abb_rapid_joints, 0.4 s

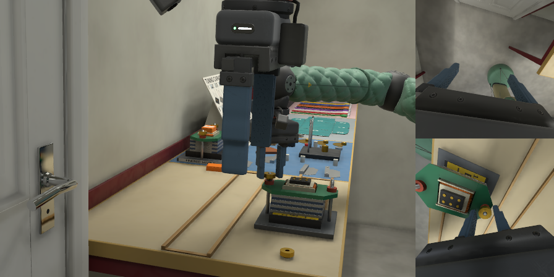R joints 108 53 -96 114 -77 93 -64, 690 -237 112, 0 0 -100, 83 56 0, 37. L joints -7 125 23 108 128 -91 28, 605 470 320, 0 0 -100, 0 -100 0, 110. Torso joints 479. Base. Camera 513 951 422, 26 -95 -19, -96 -28 4
T_ROB_R: MoveAbsJ [108.0,53.3,-95.7,114.0,-76.6,93.4,-63.7], vmax, fine, tool0;
T_ROB_R: g_MoveTo 36.5;
T_ROB_L: MoveAbsJ [-6.7,125.2,23.4,107.8,127.5,-91.4,27.9], vmax, fine, tool0;
T_ROB_L: g_MoveTo 110.0;
Set_torso [478.7];
Set_base [0.0,0.0,0.0];

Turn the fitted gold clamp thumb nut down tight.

T_ROB_R: MoveAbsJ [106.0,53.2,-93.0,113.9,-77.6,95.0,-114.2], vmax, fine, tool0;
T_ROB_L: MoveAbsJ [-6.7,125.2,23.4,107.7,127.6,-91.5,27.9], vmax, fine, tool0;
Set_torso [477.5];
